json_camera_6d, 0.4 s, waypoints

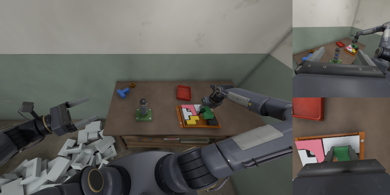R 429 72 763, 0 48 87, 100 0 0, 43. L -230 41 422, 80 -38 47, 60 55 -58, 110. Camera 700, 0 -63 -77
{"right": {"position": [0.429, 0.072, 0.763], "rotation": [-0.004, -0.875, 0.484, 1.000, -0.004, 0.001], "gripper": 0.043}, "left": {"position": [-0.230, 0.041, 0.422], "rotation": [0.041, -0.747, -0.664, 0.601, 0.549, -0.581], "gripper": 0.110}}

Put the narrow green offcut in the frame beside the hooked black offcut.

{"right": {"position": [0.429, 0.075, 0.764], "rotation": [-0.004, -0.937, 0.350, 1.000, -0.004, 0.001], "gripper": 0.041}, "left": {"position": [-0.231, 0.041, 0.422], "rotation": [0.040, -0.746, -0.665, 0.601, 0.549, -0.581], "gripper": 0.110}}
